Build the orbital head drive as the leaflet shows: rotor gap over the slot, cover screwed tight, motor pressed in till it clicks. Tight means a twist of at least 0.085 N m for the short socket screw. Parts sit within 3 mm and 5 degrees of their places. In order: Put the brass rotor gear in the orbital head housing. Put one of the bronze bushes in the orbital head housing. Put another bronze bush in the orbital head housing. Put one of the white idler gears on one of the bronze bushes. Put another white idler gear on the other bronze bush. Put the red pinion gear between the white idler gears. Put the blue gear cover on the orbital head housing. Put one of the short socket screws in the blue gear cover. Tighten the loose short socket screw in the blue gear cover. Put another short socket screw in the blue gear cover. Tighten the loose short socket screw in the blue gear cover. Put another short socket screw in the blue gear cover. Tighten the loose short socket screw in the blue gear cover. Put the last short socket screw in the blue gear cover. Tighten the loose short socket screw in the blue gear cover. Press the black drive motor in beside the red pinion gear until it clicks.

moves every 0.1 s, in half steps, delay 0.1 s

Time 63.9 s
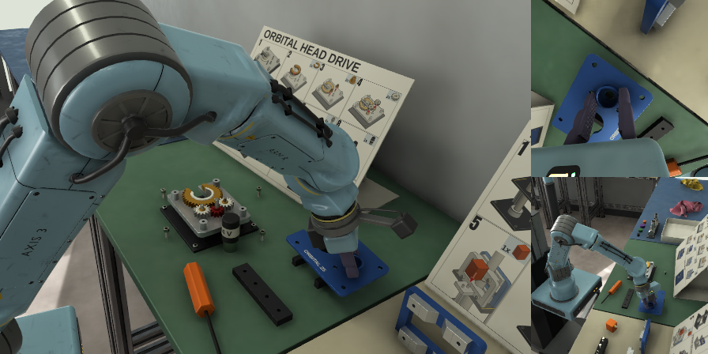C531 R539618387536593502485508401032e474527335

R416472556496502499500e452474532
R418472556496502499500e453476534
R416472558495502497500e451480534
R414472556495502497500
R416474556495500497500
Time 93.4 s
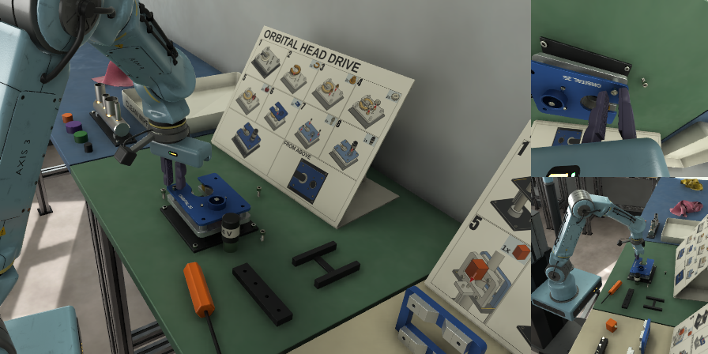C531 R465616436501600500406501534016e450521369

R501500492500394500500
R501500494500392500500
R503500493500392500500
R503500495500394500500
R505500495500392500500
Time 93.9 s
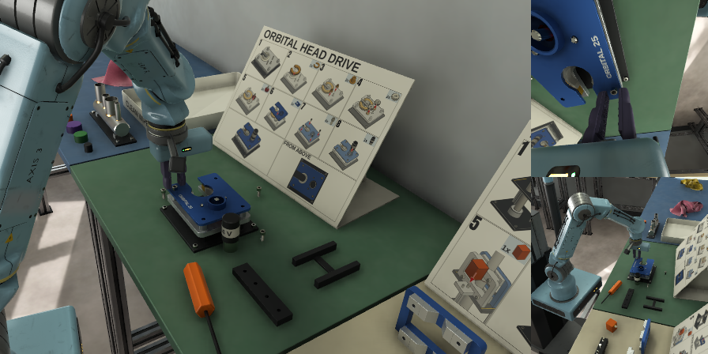C531 R465616434501600500421501439016e456521366

R508500497500394500500
R508500497500392500500e541514487
R508502501500390500500
R508506501498392500500
R504510501498406500500
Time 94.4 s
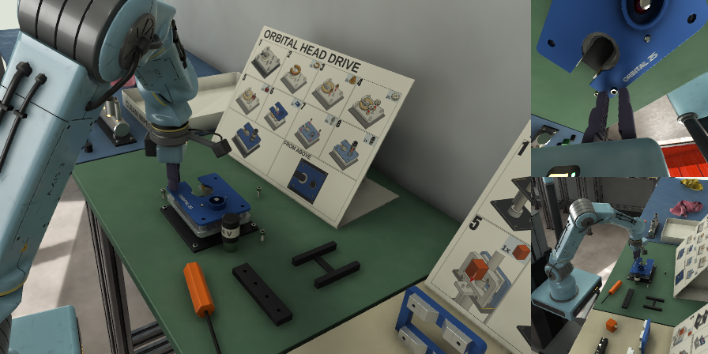C531 R467616433501600500511500401016e465525362

R505510503500424500500
R501508504500456500500
R497504505500484500485
hold
hold
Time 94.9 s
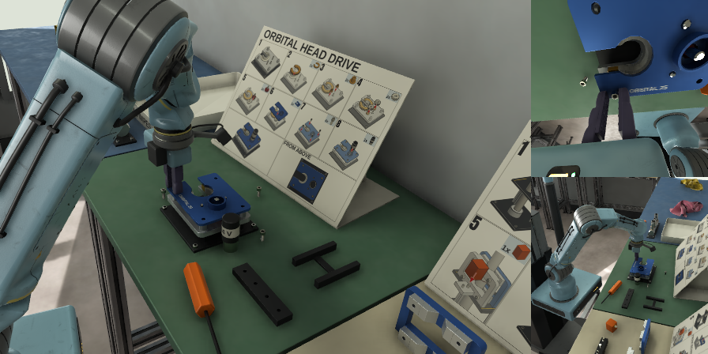C531 R467618434501600499563499422015e472528363

hold
R500498500500506500500
R500498500500532500500
R498498498500560500500
R498498498502584500500
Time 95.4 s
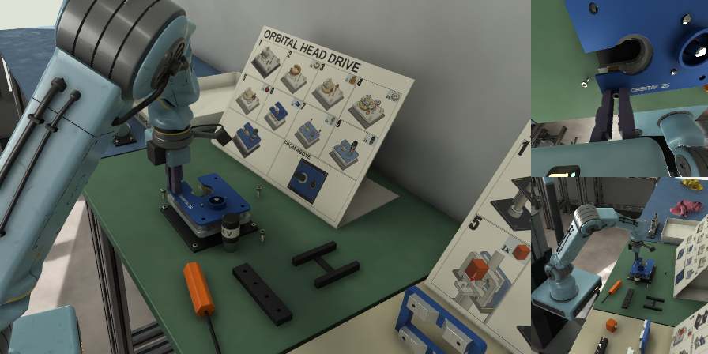C531 R467618434501600499555499416009e471528363

R496500499502600500500
R496498501500608500500
R496498501500612500500
R496498501500608498500
R496498501500606498500
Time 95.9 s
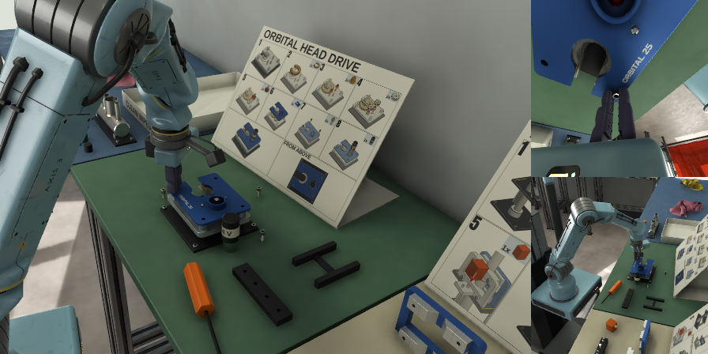C531 R466618434500600500465500406009e461524365

R496498503500608500500
R498498502500608500500
R498498502500606500500e481496509
R498500502500608500500
R498500502500606500500
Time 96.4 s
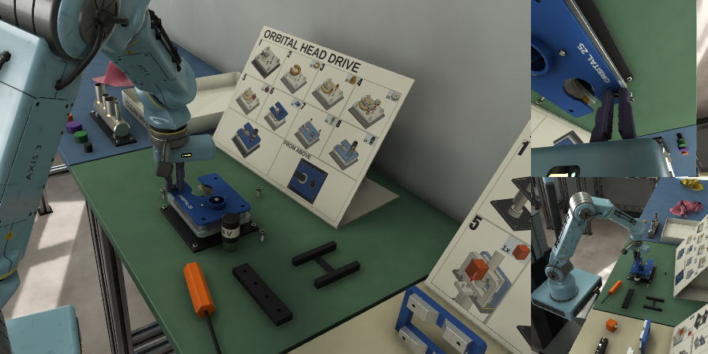C531 R466618435501600500402501479009e454521368

R500500502498608500500
R500500502498608500500
R500500502500608500500
R502500502500608500500
R502500502500608500500
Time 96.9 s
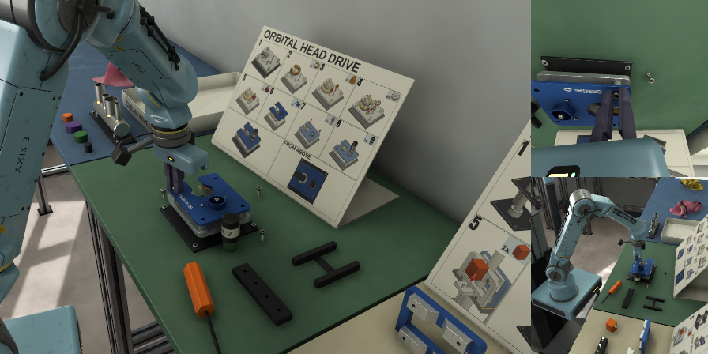C531 R466618436501600500430501572009e448521371

R502500500500608500500
R502500500500606502500
R502500500500606502500
R502500498502606500500
R502500498502608500500
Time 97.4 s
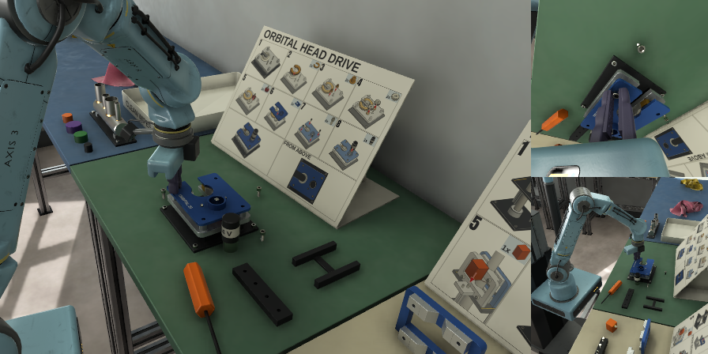C531 R467618436501600499524501597009e444520374

R502500498500606500500
R502500498500604500500
R502500498502594500500
R502500498502574500500
R500500498500542500500
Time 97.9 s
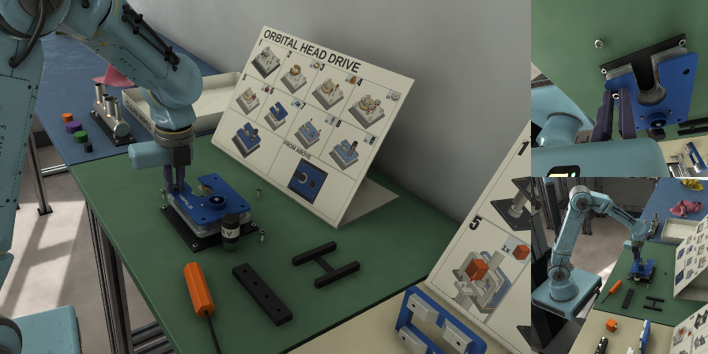C531 R468618435501600499593500536009e439520376

R500500500500516500500
hold
hold
R500500500500500500510
R500500500500500500507
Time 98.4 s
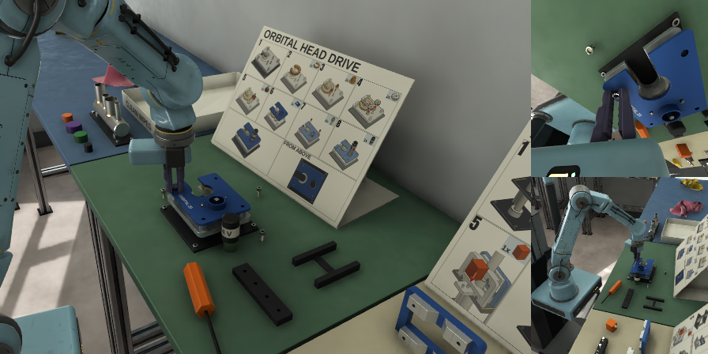C531 R468618435501600499599500517009e438520376

hold
hold
R500498500500494500500
R502494502500468500500
R503490506500440500500e517500489
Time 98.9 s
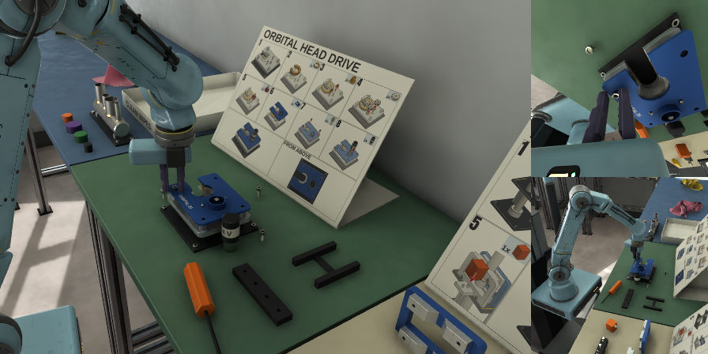C531 R468618435501600499598500518016e438520376

R501490506500416500500
R499492506500400500500
R495496505498394500500
R495500505498392500500
R494500503500392500500
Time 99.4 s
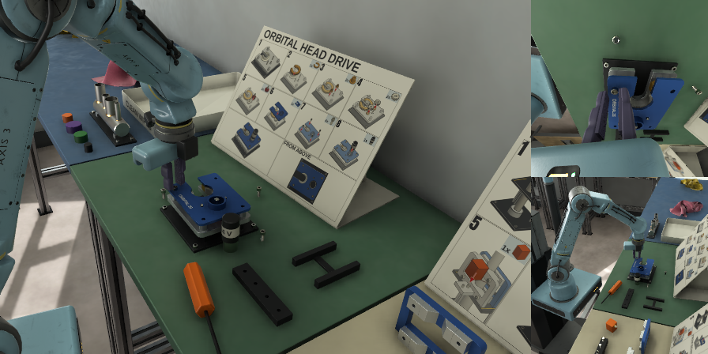C531 R468616436501600499556500583016e442520374

R494500501500392500500
R494500499498392500500
R492500499498394500500
R493500497500394500500
R493500495500394500500
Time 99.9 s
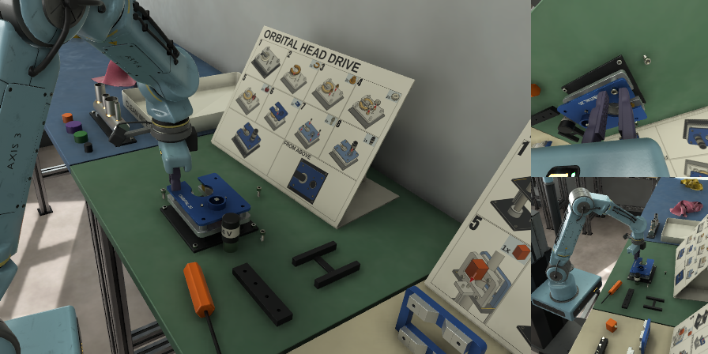C531 R466616437501600499460501591016e446520372

R495500495500394500500
R497500494500394500500
R499500494500390500500
R499500494500392500500
R499500494500394500500
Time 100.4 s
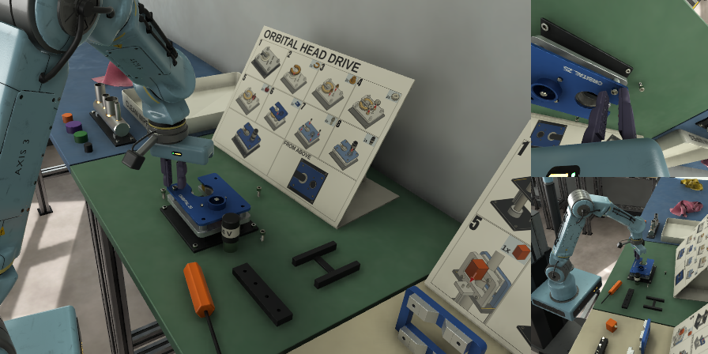C531 R465616435501600500401501514016e450520369

R501500494500392500500
R503500493500392500500e528506485
R505500493500396500500
R507498495500394500500
R506498497500394500500
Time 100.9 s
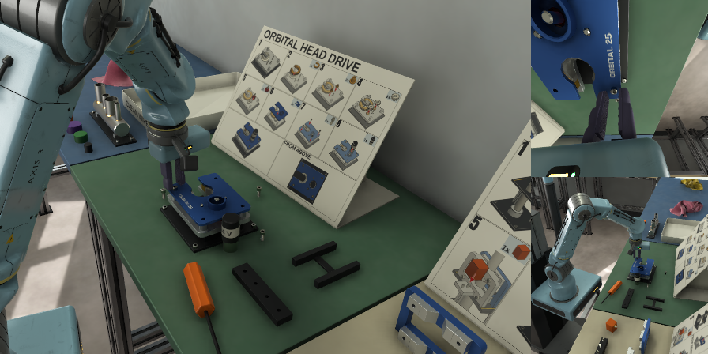C531 R466616433501600500435500424016e457522365

R506500499500390500500
R508504499500390500500
R508506501500392500500
R506510501500404500500
R505512503500424500500
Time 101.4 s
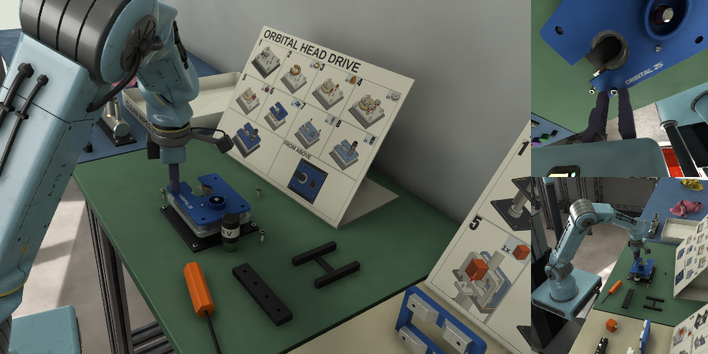C531 R467617433501600500531500405016e465525362

R501508504500456500500
R499502504500486500484
R496500503
hold
hold
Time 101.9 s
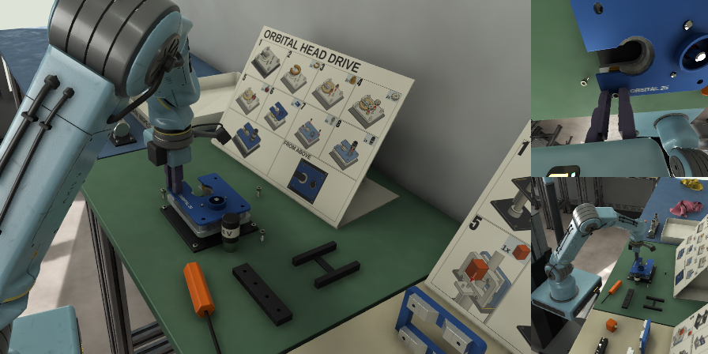C531 R468618434501600500563500422010e470527363

hold
hold
R500500500500506500500
R500500498500530500500
R498500498500558500500e486494504
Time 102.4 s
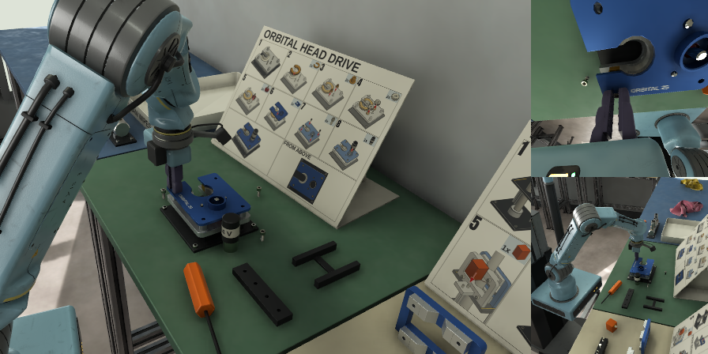C531 R467618434501600500561500421008e470527363

R496500499500584500500
R496500499500602500500
R496500499500610500500
R496500499500608500500
R496500501500610500500
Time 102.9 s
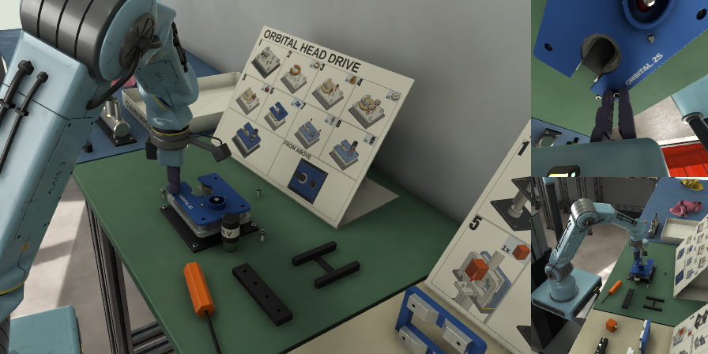C531 R467618434500600500487500401008e463524365

R496500501500610500500
R496500503500608500500
R496500503500608500500
R498500502498608500500
R498500502498610500500
